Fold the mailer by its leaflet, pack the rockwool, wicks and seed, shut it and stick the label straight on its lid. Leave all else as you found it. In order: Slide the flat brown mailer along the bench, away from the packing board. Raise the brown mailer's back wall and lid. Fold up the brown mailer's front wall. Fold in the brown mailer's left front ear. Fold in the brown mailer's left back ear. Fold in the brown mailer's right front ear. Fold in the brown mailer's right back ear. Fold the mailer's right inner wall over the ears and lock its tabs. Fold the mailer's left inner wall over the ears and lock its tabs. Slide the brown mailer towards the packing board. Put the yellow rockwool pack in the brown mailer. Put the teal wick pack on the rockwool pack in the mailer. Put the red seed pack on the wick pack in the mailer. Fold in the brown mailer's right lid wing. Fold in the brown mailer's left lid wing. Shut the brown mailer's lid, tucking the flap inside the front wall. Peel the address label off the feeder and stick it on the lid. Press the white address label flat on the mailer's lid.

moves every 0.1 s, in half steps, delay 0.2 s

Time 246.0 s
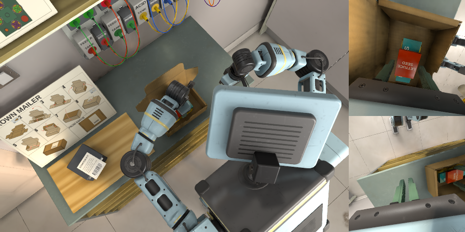C572 R544763361486599490420483443010e624735375 L490779344500600500559500419074e453731277

hold
L500494500
L500470500
L500444500500502500497
L497440497501508503500
R499498502497502501500 L490454494500516504496
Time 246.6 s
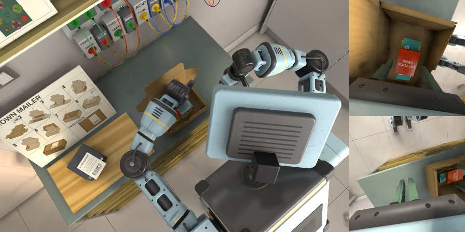C572 R544763361486599490420483443010e624735375 L490773344500600500559500419071e453728277

R490494515486516503500 L480468490501530509500
R480488529474534507500 L475478486501544513495
R475484535467542508500 L472490484503554519500
R474482539464544509500 L471498482503558519494
R472482538464546509500 L469502481503560519500
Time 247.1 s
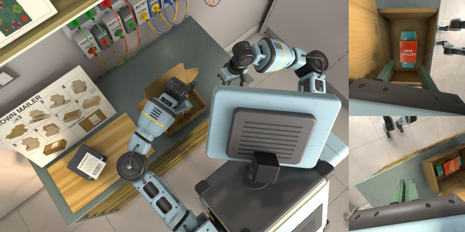C572 R541761366478595477411471464010e624736375 L485765341490599503530506405062e451722274

R473484536464546509500 L469504481503562519495
R473482536463546511500 L471504482503562520500
R472484538463544511503 L471502482501560520495
R471484540462544509500e503504499 L470502484501560518500
R467486539458540507507 L468504483503560519494
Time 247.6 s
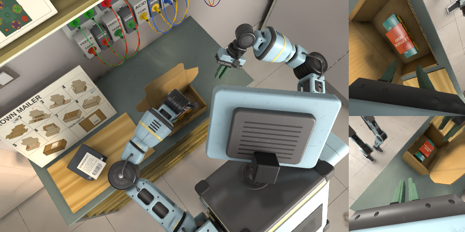C572 R533756377456581460410459515010e625740375 L477765336478596515472509404046e444721266

R464488537457536506500 L469506481505560519500
R462492535457534506513 L468510483504558521497
R461492534455530506500 L470516488506550522500
R459494533451528504507 L474526496510538519500
R456496534449526503500 L476542506516522519500
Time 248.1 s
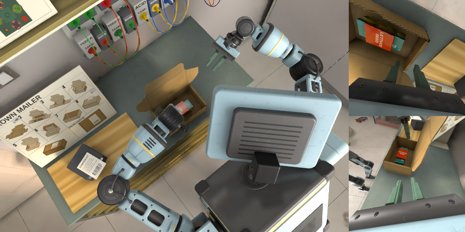C572 R523753386437559449425470558023e620743375 L468768332473590533426502433037e436722253

R454496533449524503505 L482556512520508519487e491528486
R450498523455522504500 L492562510516502513500
R449498508466518504500 L498554506509500506492
R451498489480510503500 L499532502
R457498474493504501513 L500510500500500500484
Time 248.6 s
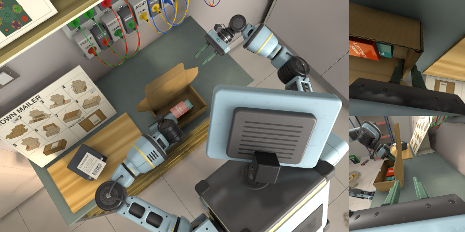C572 R511752393425534444439498580035e610749375 L465781334465581547419500441016e433730250

R482498465 L500500500
R509500461500500500509
R519500458e544504498
R510500452500500500503
R496500451
